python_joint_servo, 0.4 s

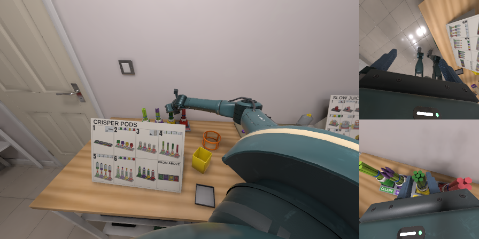R joints 66 59 -76 75 -136 41 48, 657 -467 148, 74 -20 -65, -25 -97 1, 36. L joints 129 42 -111 89 118 -97 43, 472 236 385, 0 0 -100, 0 -100 0, 110. Torso joints 425. Base. Head -41 36. Camera 95 -57 569, 61 -53 -58, -66 -75 0
right.servo_j([1.156, 1.030, -1.321, 1.305, -2.366, 0.714, 0.844])
right.gripper.move(0.036)
left.servo_j([2.246, 0.740, -1.934, 1.547, 2.052, -1.699, 0.747])
left.gripper.move(0.110)
torso.move(0.425)
base.move(0.000, 0.000, 0.000)
head.move(-0.716, 0.625)

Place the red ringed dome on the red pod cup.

right.servo_j([1.172, 1.038, -1.315, 1.319, -2.351, 0.734, 0.830])
right.gripper.move(0.041)
head.move(-0.718, 0.625)
